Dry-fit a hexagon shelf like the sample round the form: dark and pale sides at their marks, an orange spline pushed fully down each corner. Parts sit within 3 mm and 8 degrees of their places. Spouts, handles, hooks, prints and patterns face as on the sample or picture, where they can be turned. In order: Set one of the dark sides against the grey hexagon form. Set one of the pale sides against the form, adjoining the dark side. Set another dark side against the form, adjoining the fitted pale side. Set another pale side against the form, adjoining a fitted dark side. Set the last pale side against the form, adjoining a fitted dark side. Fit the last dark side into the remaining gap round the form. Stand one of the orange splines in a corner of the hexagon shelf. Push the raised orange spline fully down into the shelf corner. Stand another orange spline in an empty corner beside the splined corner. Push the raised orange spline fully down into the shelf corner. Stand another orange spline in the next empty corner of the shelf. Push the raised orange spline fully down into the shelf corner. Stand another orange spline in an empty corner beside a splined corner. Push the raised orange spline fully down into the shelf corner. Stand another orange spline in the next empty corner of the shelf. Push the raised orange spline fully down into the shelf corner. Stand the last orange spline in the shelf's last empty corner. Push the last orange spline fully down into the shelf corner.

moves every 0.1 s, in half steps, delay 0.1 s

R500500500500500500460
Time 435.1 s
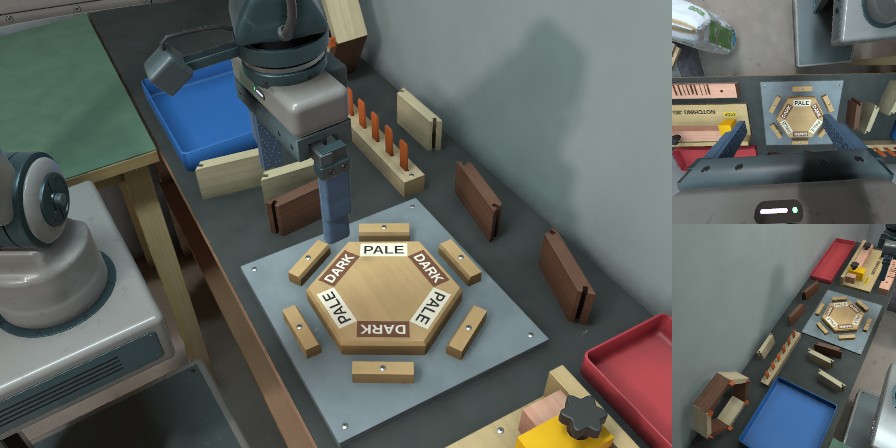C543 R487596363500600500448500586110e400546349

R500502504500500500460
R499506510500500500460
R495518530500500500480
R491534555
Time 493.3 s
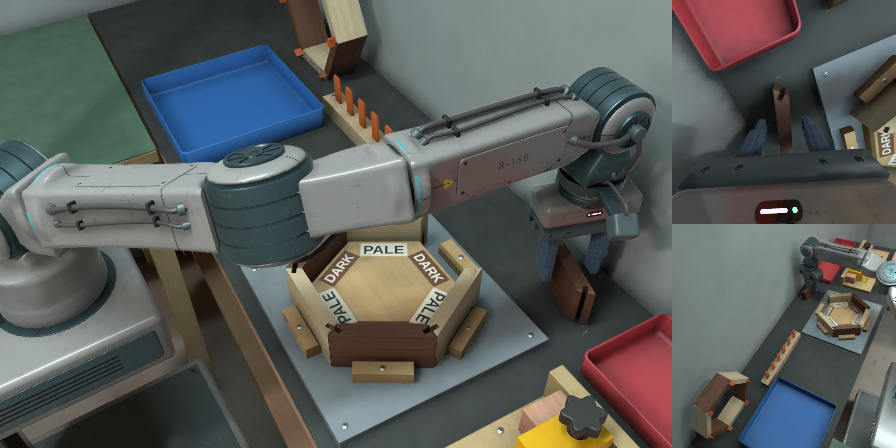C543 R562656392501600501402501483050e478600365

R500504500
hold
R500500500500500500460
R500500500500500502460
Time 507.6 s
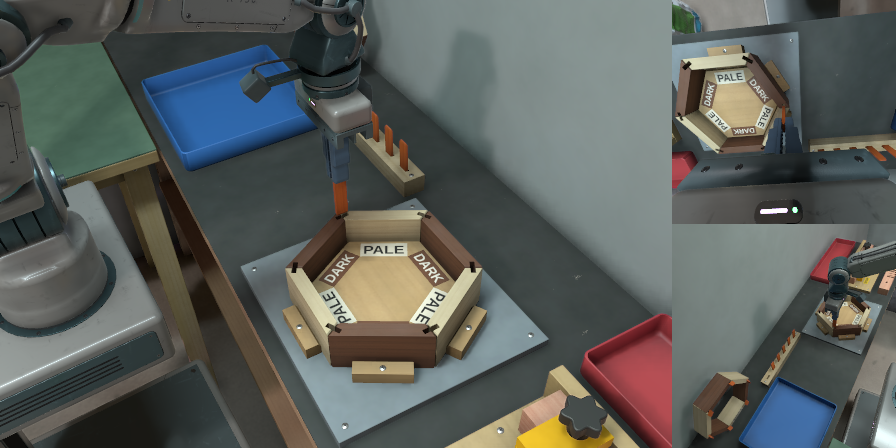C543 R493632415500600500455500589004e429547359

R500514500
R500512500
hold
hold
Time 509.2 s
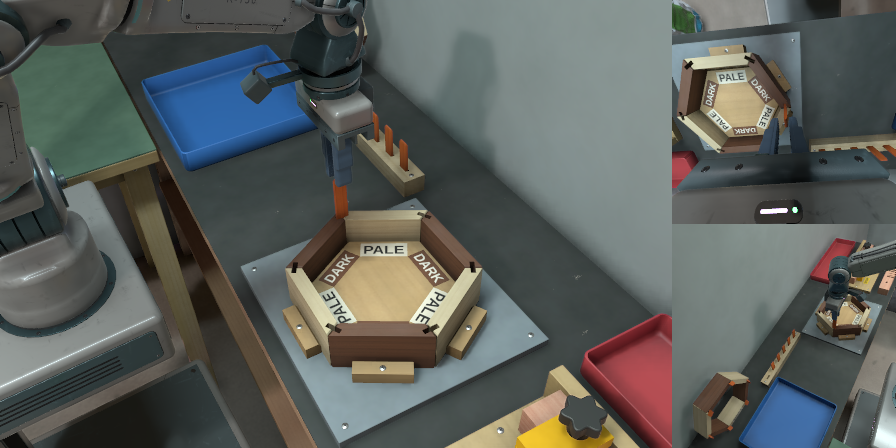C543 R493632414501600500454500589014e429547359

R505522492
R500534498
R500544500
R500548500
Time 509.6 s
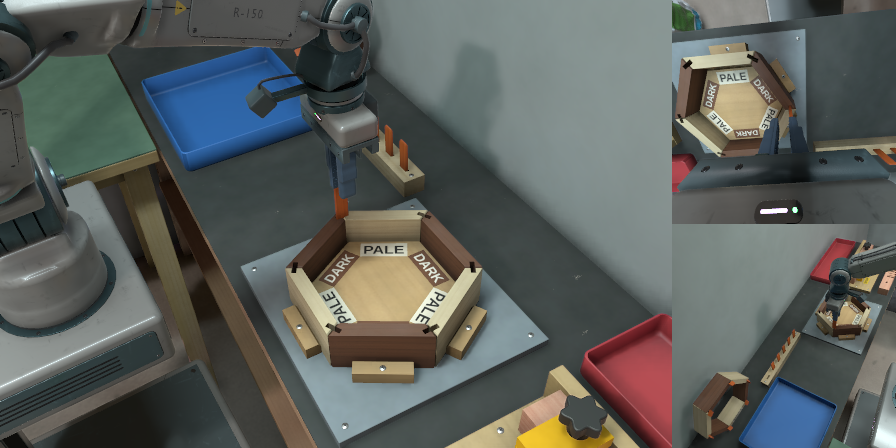C543 R494636412501600500455500589014e430548358

R500548502
R498540502
R498530500
R500518500
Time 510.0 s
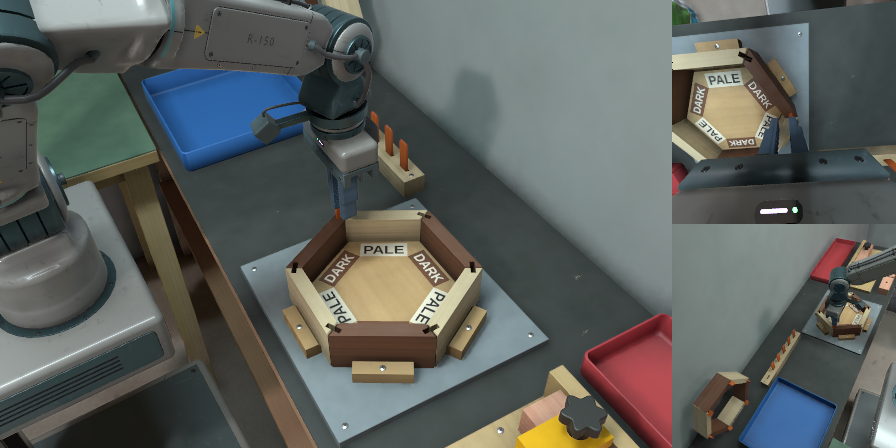C543 R494644412500600500455500589014e434550358

R500510500
hold
hold
R500500500500500500510
R500490502
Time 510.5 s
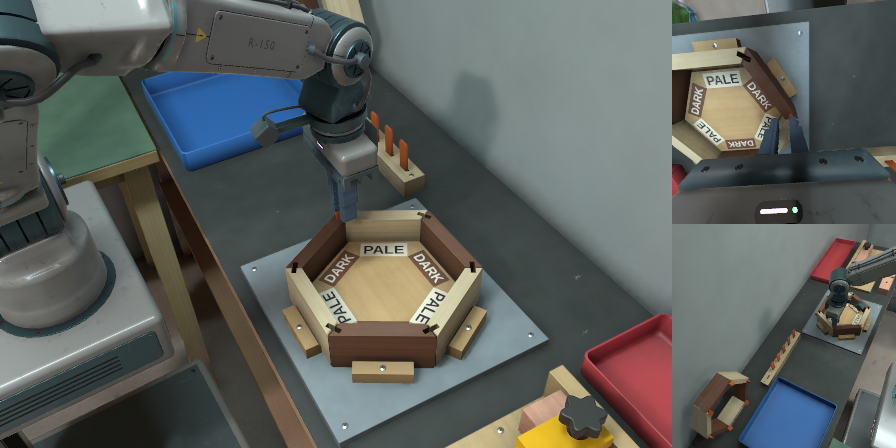C543 R494645412501600500455500589019e434551358

R501484510500506500500
R500484522500514500500
R502492548500528500500
R504498577500544500500
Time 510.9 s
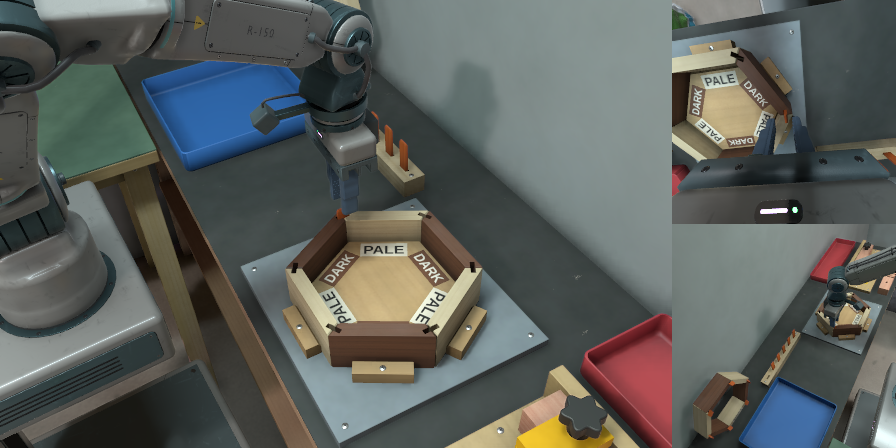C543 R494642415500600500461500592024e434550360

R504500601500556500500
R503500613500564500500
R504500617500566500500
R504500617500568500500
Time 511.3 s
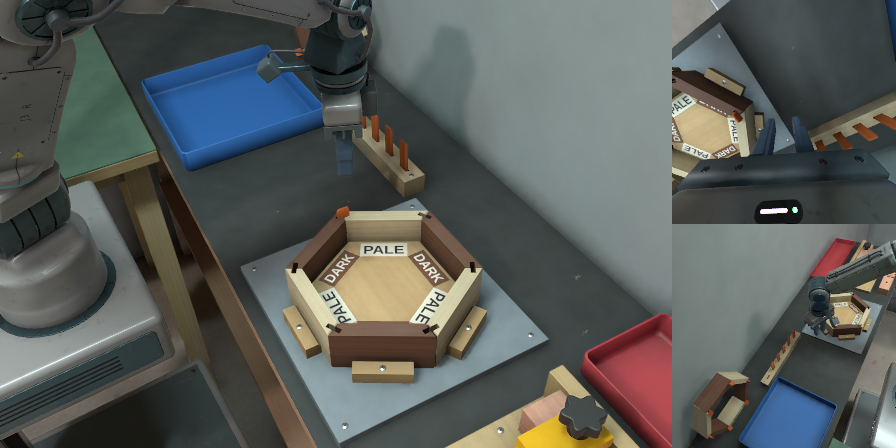C543 R495642436500600500501500600024e440546375

R504500615500568500500
R504500617500568500500
R504500617500566498500
R504500617502566498500e544530570
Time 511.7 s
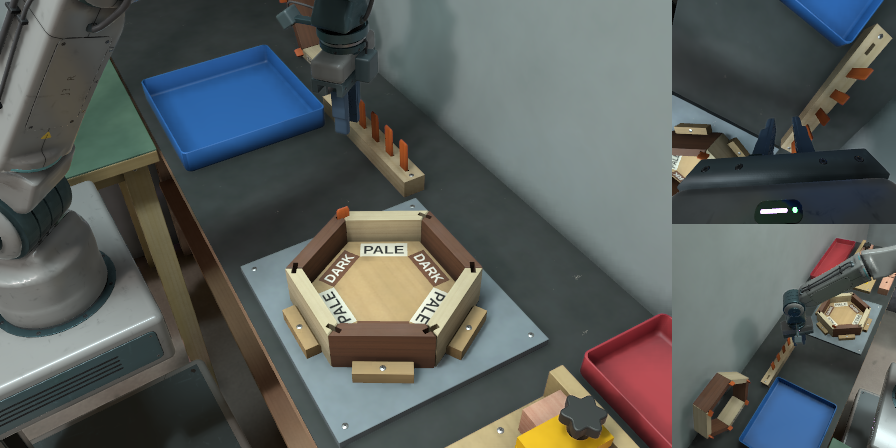C543 R495642461499600500548500587024e448547393

R502500617502566498500e555544557
R505502609502564500500e560552555
R502502591500552500500e546546548
R501502564500538498500e531536537
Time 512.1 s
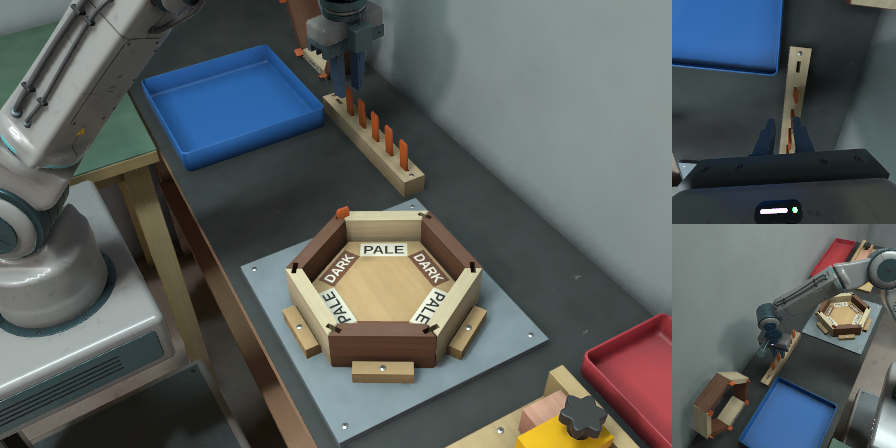C543 R496642482500600501579500561024e459556407

R501506534500522498500
R501510514
R502508504502502500500
hold
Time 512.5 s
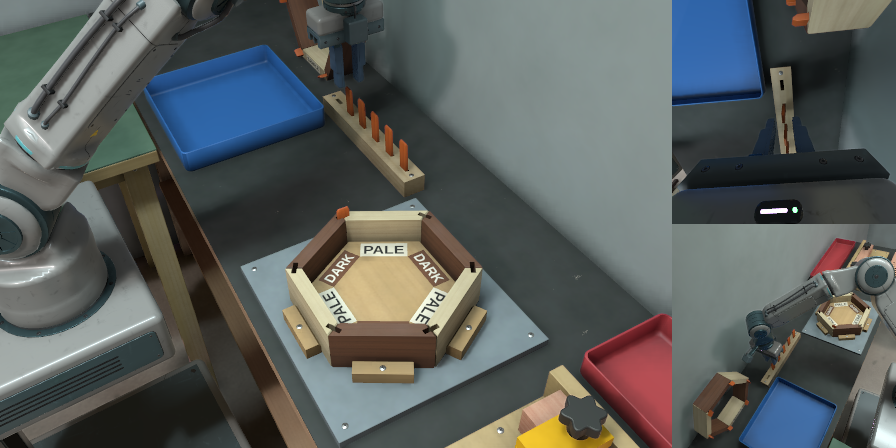C543 R496644491500600500589500545024e463561413

hold
hold
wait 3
R498504500
R498508500
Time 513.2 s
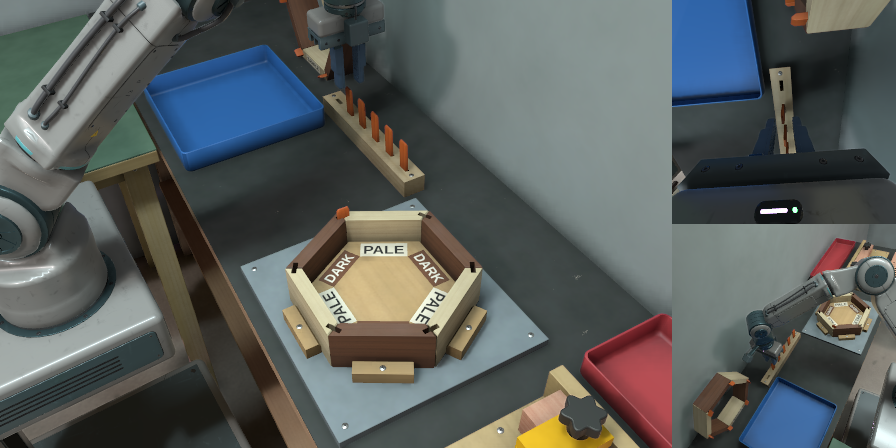C543 R496644491500600501589500545024e464561412

R498518500
R498524500
R500522500
R500514502
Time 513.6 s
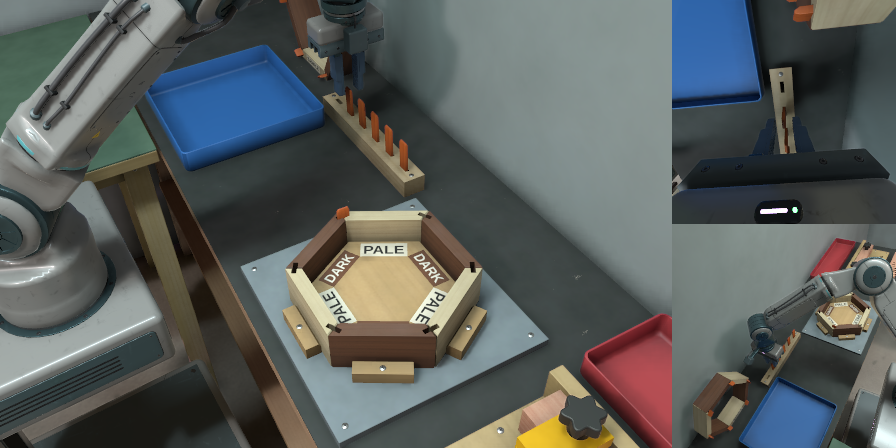C543 R496648491500600501589500545024e464562413

R500506500
hold
hold
R500500500500500500476
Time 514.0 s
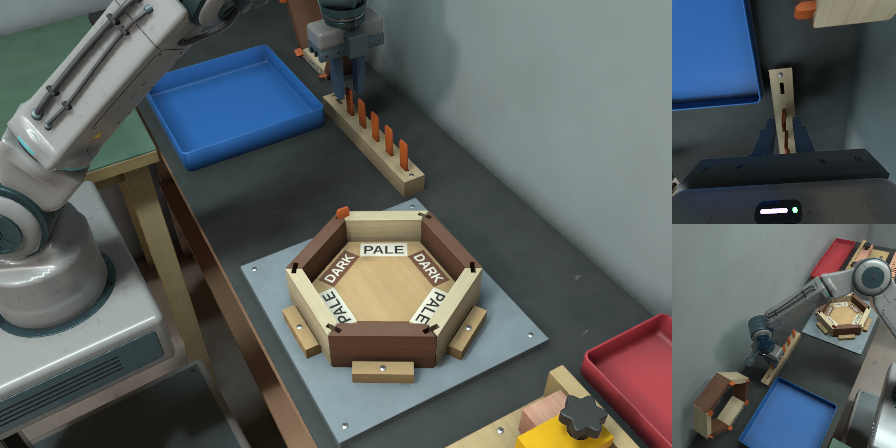C543 R496649491500600501589500545024e465563413

hold
hold
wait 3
R500490500
R500476500
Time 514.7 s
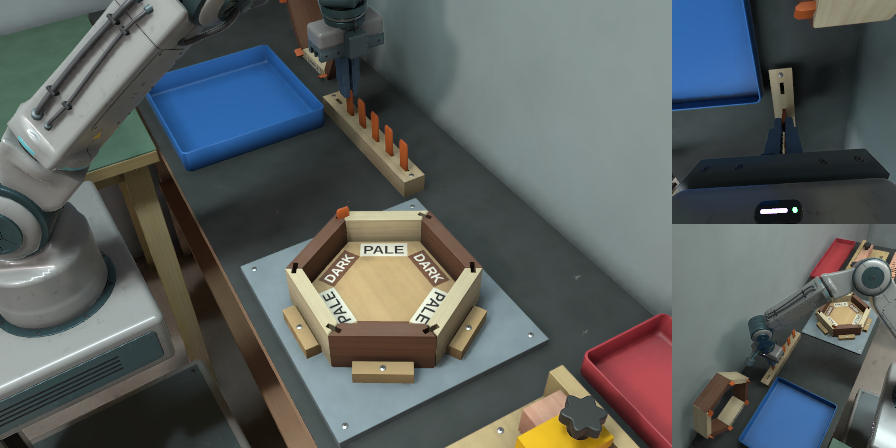C543 R496649491500600501589500545004e465563413

R500448500
R500422500
R500412498
R499420494
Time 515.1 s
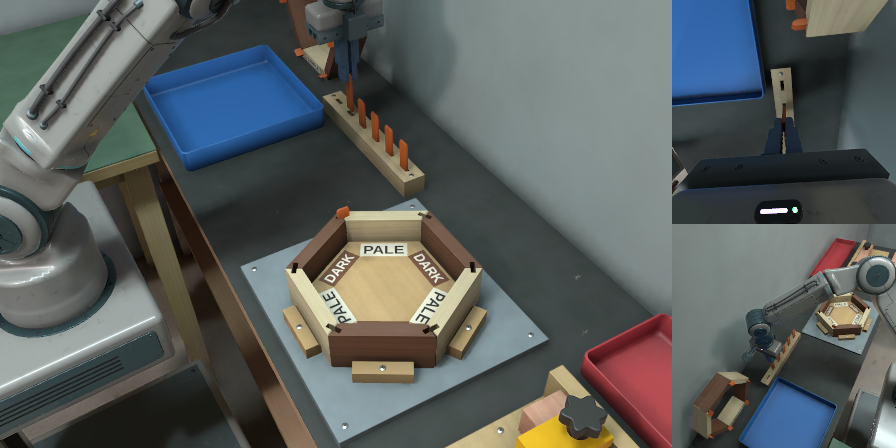C543 R496639491500600501589500545004e462559412

R496448474498504500500
R490474447498508500500
R485492412500512500500
R479498388500516500500
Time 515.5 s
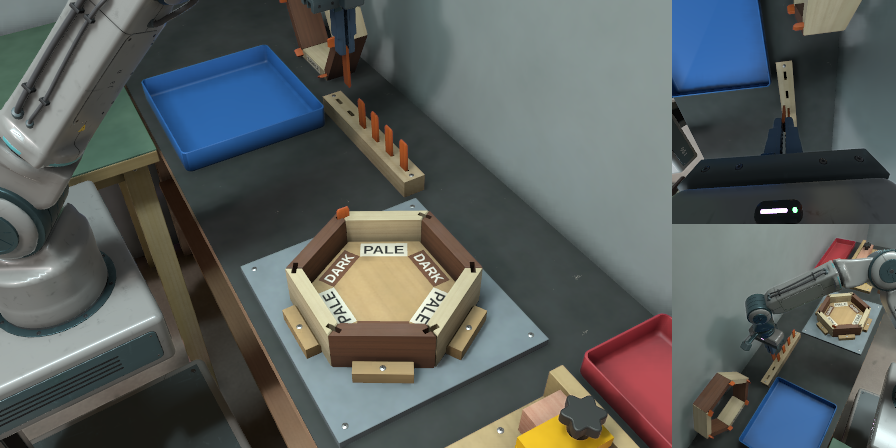C543 R495627486500600500590500543004e457554407

R476498376500520502500
R475498373500520502500
R475498371500520502500
R475498371500520500500
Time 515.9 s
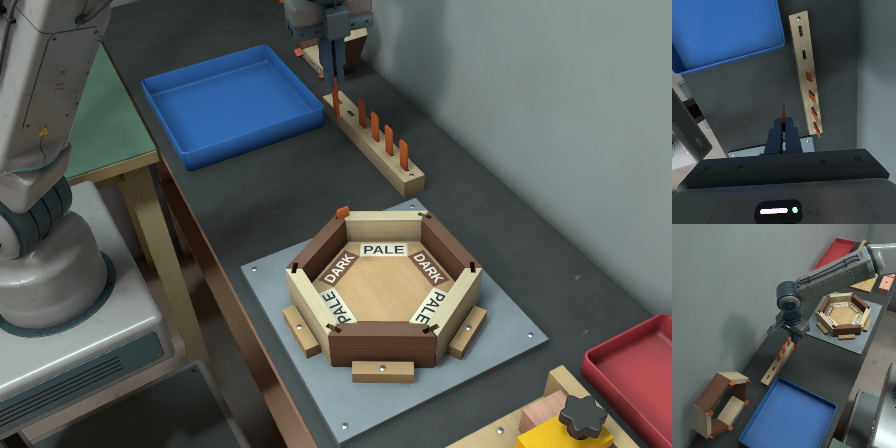C543 R490627461500600501595500531004e442544391

R476500376500518500500
R478500378498518500500
R480498382498518502500e410472494
R479498388500518502500e420478499
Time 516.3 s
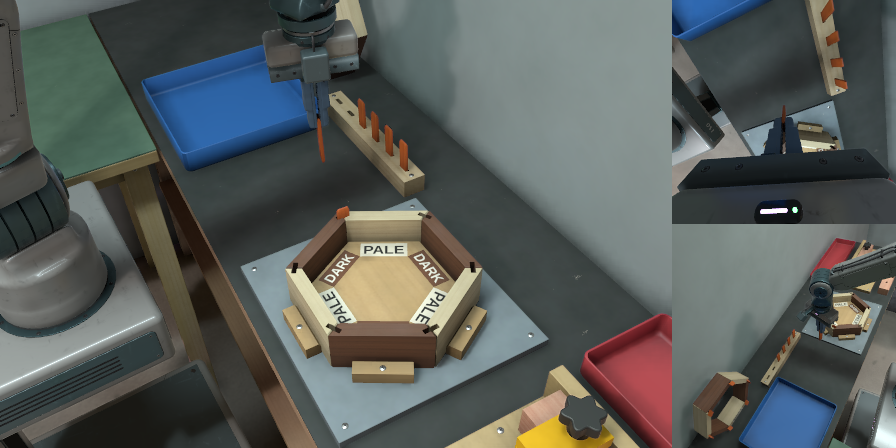C543 R486627435501600501598499517004e422536383

R479500390500518500500e434492476
R478500382500518500500e444502451
R478498382500518500500e449508441
R479500390500516500500e454510446
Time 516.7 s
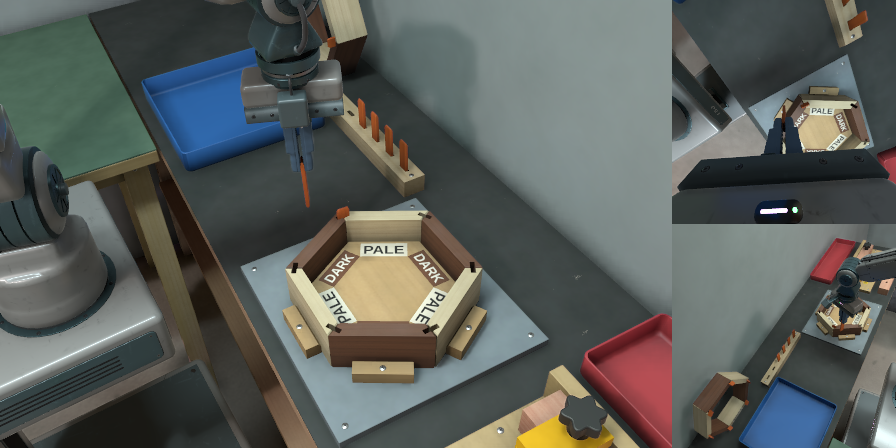C543 R481627411501600501600499505004e407534378

R483502412498514500500e465510461
R491508445
R496514474498504502500
R499518492
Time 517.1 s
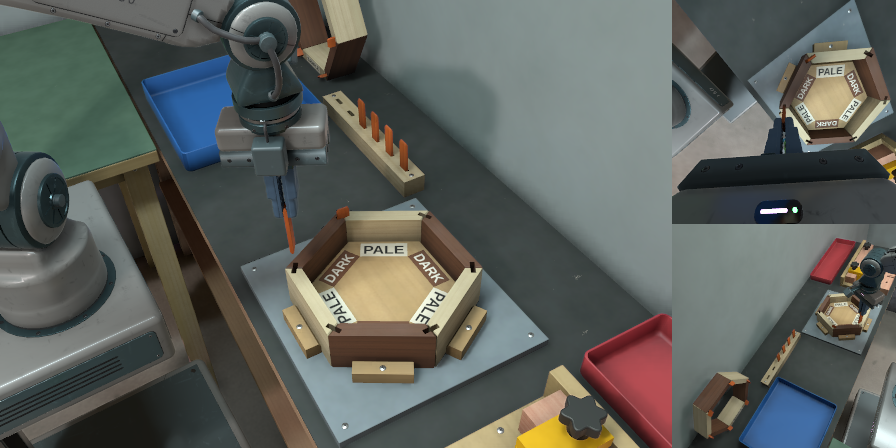C543 R478628393501600501600499495004e400536369

R500516498
hold
hold
hold
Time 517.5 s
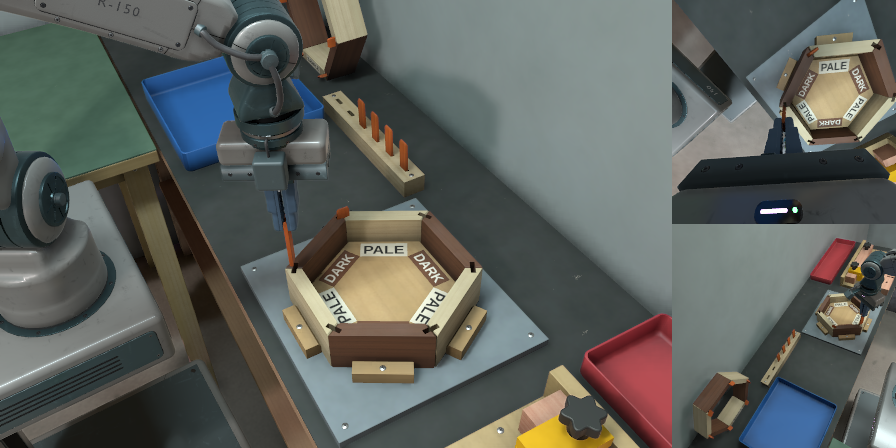C543 R478631392500600500600500495004e401535370

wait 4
R502502502502500498500
R502508502
R500514500
R500516500
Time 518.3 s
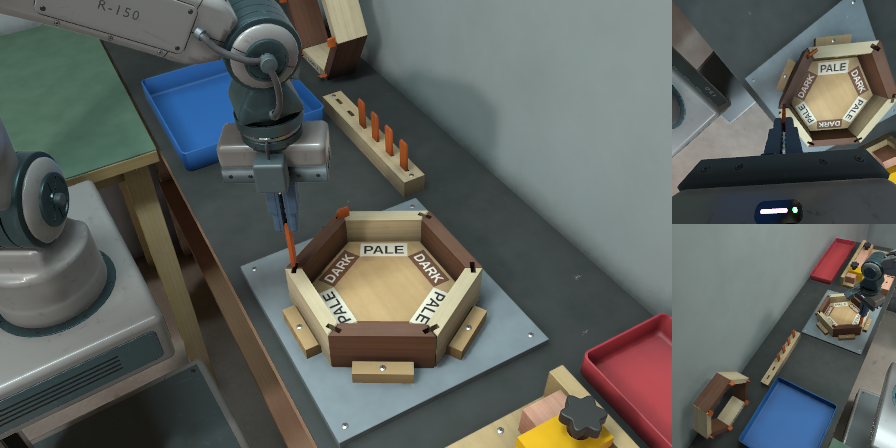C543 R478632392501600501600499495004e401536369

R502516500
R500516500
R500514500
R500508500500500500500
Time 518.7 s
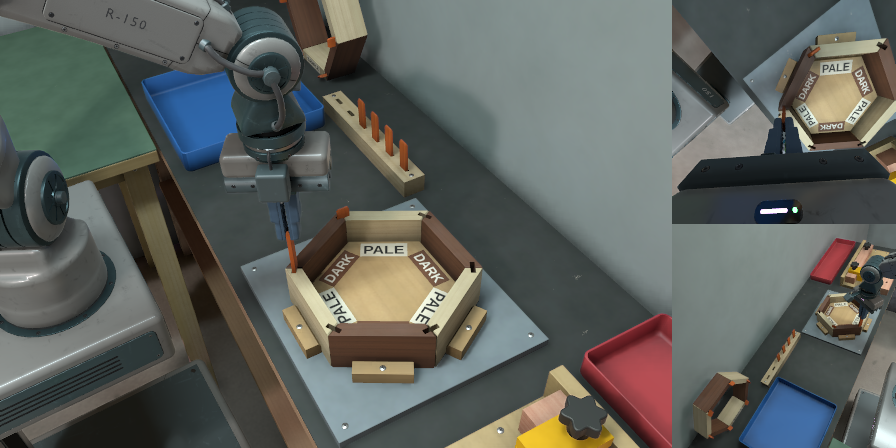C543 R478635392501600501600499495004e403536370

hold
hold
R500502500500500500510
hold
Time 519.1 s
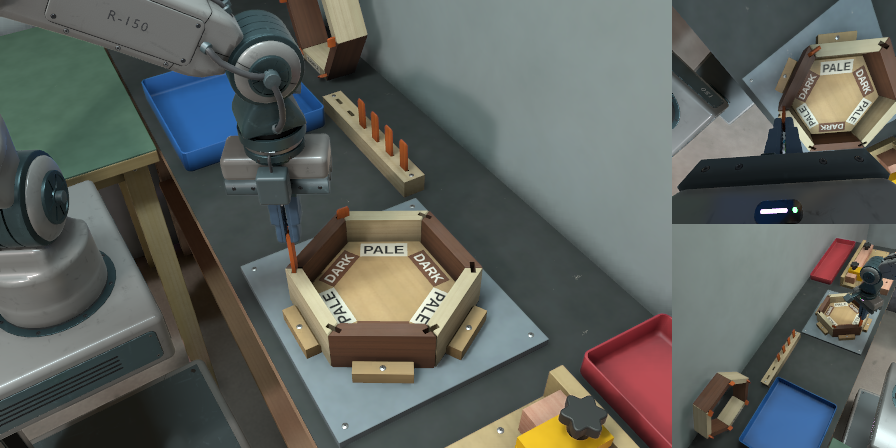C543 R478636392501600501600499495004e403536370

R500500502
hold
R500498500
R500496500
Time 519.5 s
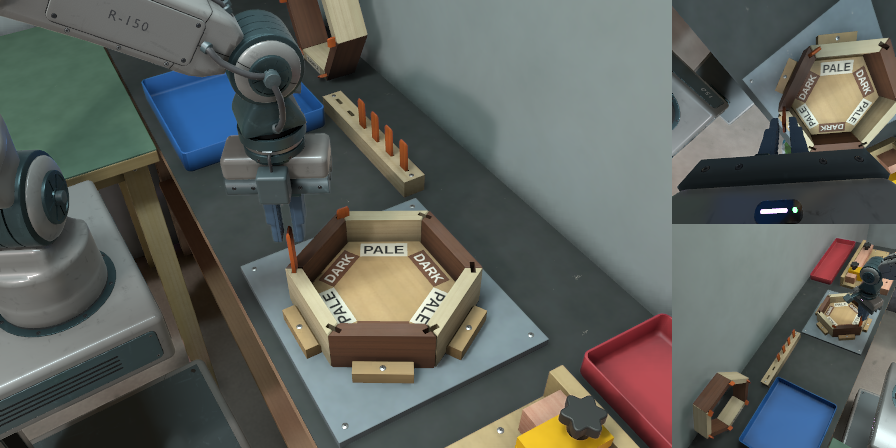C543 R478636392501600501600499495014e403535370

R500490500
R502482500e495502494
R506480499
R512486497
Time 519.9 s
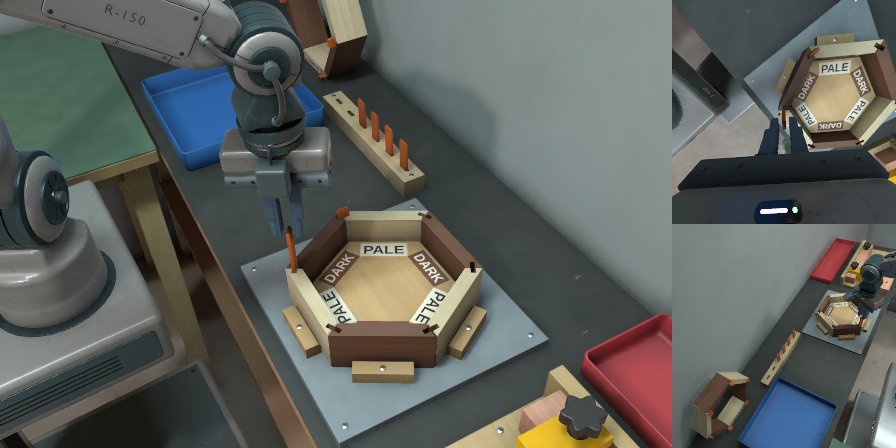C543 R478633392501600501600499495014e402536370

R516498499
R514516501
R506530501
R500540500
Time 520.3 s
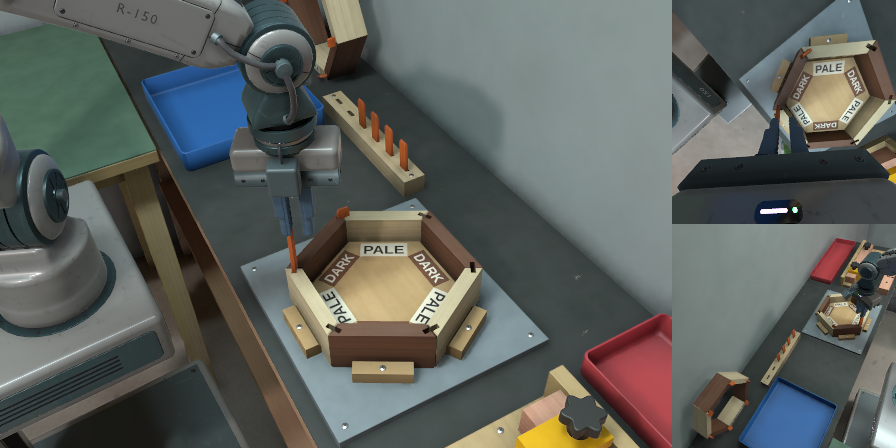C543 R481634392501600501600499495014e405536370

R498544500
R498546500
R500546500
R500536500
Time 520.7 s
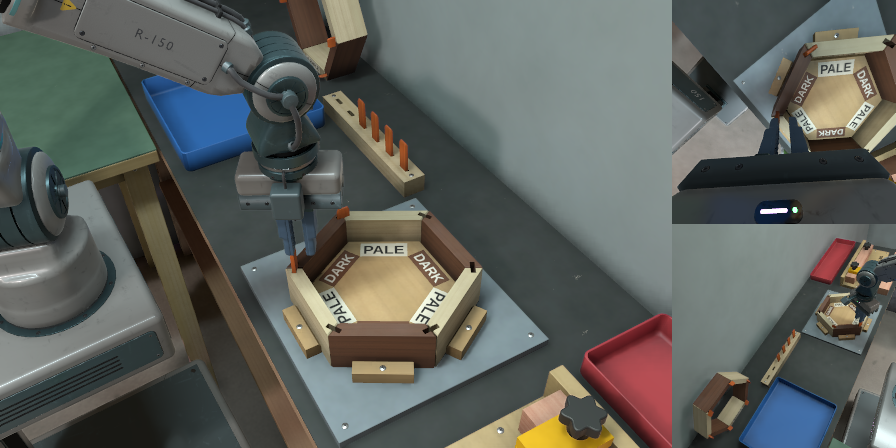C543 R481642392501600501600499495014e409537369

R500524500
hold
R498510500
hold
hold
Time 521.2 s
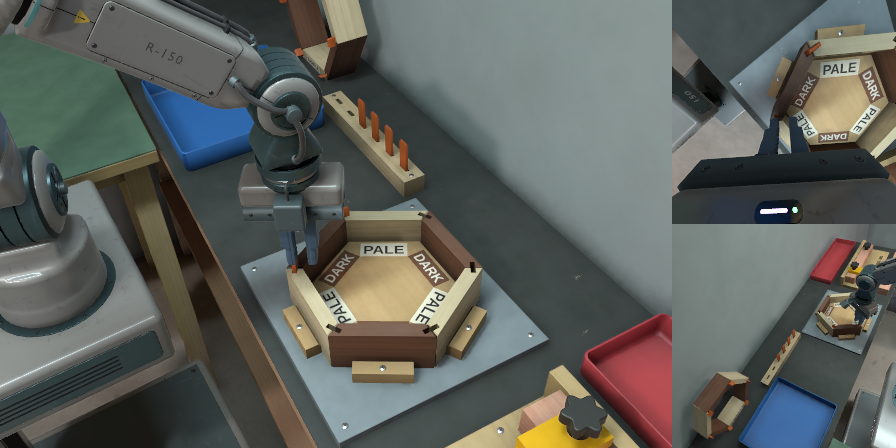C543 R481645392501600501600499495014e412538368

R500498500500500500510
R500488502
R501484510500498500500
R504486524500496500500
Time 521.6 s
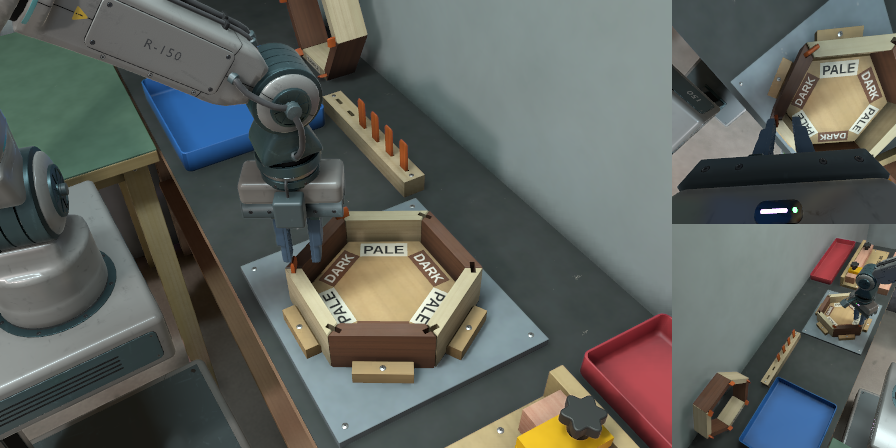C543 R481644392500600500600500495024e411537368

R513492557500490500500
R521498588500486500500
R527500613500482500500
R530500623500480500500
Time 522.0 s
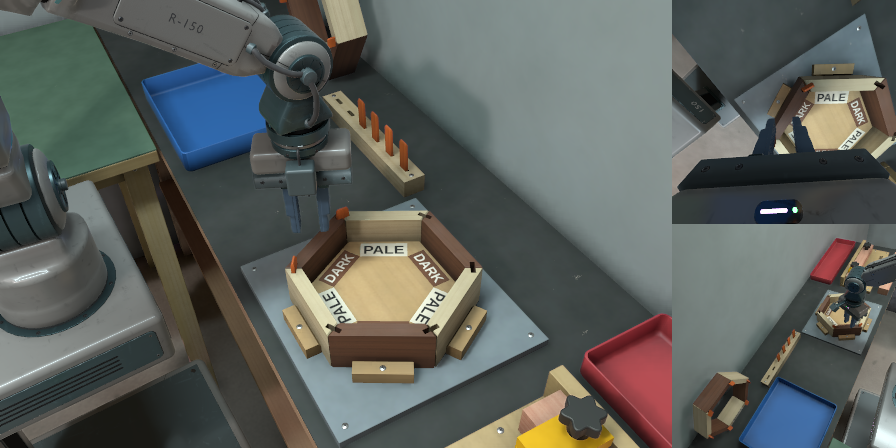C543 R484642406500600500600500503024e416537371

R529500627500478500500
R529502629500478500500
R531502629502478500500
R529500631502478500500
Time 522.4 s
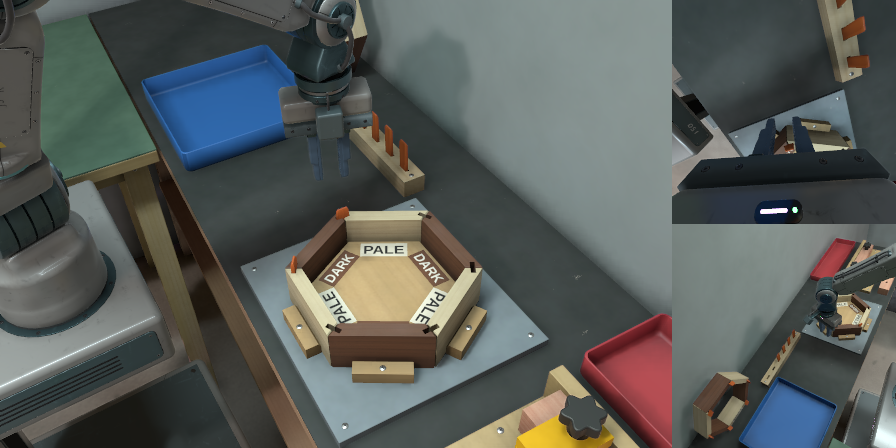C543 R490642429500600500599500516024e432541377

R529500629500478498500
R529500629500478498500
R529502629500478500500
R528502625500478500500
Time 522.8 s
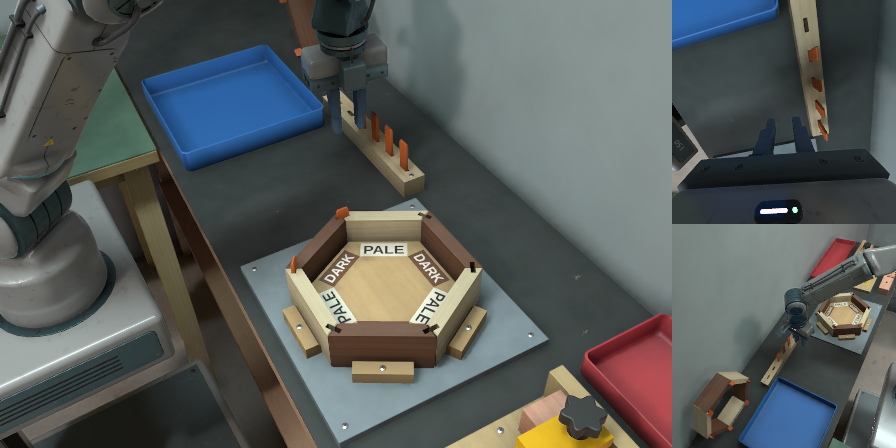C543 R496642460500600501594500533024e450549389

R523502606502482498500
R517502580502486498500
R510504545
R506510521
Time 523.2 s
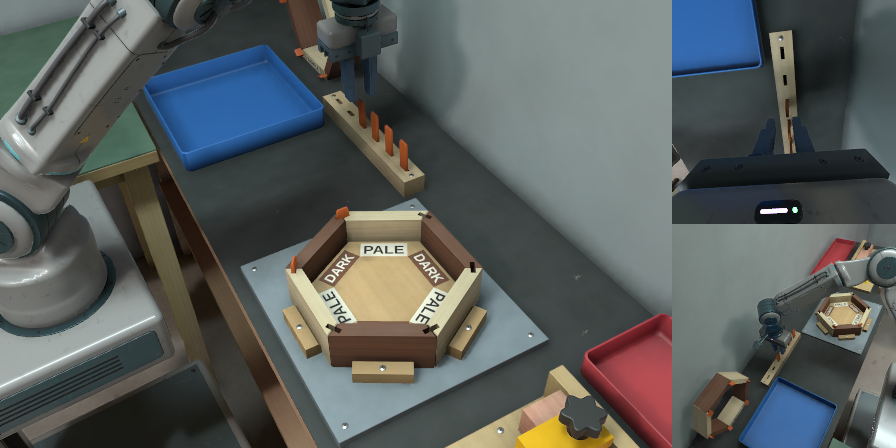C543 R501643480500600501590500545024e462558403

hold
hold
R500500500500498500500
hold
